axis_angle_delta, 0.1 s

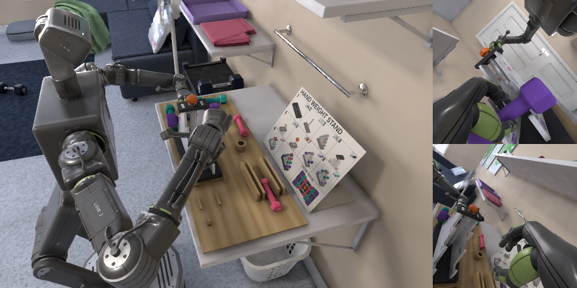R 398 -154 359, 21 42 -88, 40 79 47, 35, tips 15 22 124, 24 72 125, 6 72 125, -10 40 66, -21 39 60. L 398 273 119, 0 -75 -67, 0 67 -75, 23, tips 17 -26 124, 25 -64 125, 6 -64 124, -11 -43 56, -22 -42 51. Base. Camera 195 -856 953, 22 72 -66, 96 -29 -1

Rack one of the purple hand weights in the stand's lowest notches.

right position: 0.0 0.0 0.0; rotation: 0.87 -0.48 0.13 0.1; gripper: 3.5; thumb: 0.0 0.0 0.0; index: 0.0 0.0 0.0; middle: 0.0 0.0 0.0; little: 0.0 0.0 0.0
left position: 0.0 -1.1 -0.6; rotation: 0.96 -0.12 -0.25 2.1; gripper: 0.8; thumb: 0.5 -4.4 -2.1; index: -0.3 1.9 -0.7; middle: -0.1 1.7 -0.9; ring: 0.0 0.0 0.0; little: 0.1 0.1 0.1
base: 0.0 0.0 0.0
